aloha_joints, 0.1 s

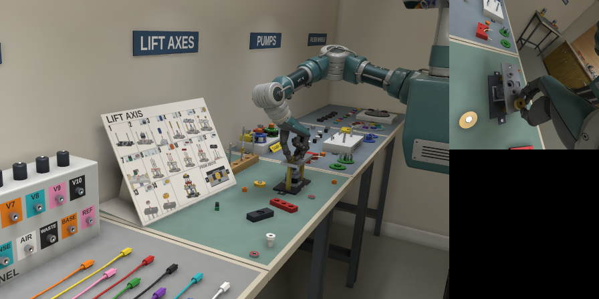R joints 102 15 -109 94 -64 108 24, 430 -33 118, -1 0 -100, -62 -79 1, 11, tips 7 36 122, 24 64 125, 6 59 123, -10 43 56, -22 41 51. Torso joints 692. Base. Camera -10 1234 504, 45 -85 -27, -87 -48 5
[1.782, 0.261, -1.897, 1.640, -1.117, 1.892, 0.414, 0.11, 0.007, 0.036, 0.122, 0.024, 0.064, 0.125, 0.006, 0.059, 0.123, -0.010, 0.043, 0.056, -0.022, 0.041, 0.051, 0.692, 0.000, 0.000, 0.000]

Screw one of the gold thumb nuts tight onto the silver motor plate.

[1.766, 0.344, -1.901, 1.549, -0.918, 1.772, 0.784, 0.00, 0.025, 0.050, 0.117, 0.022, 0.051, 0.121, 0.006, 0.057, 0.122, -0.010, 0.043, 0.056, -0.021, 0.041, 0.052, 0.693, 0.000, 0.000, 0.000]
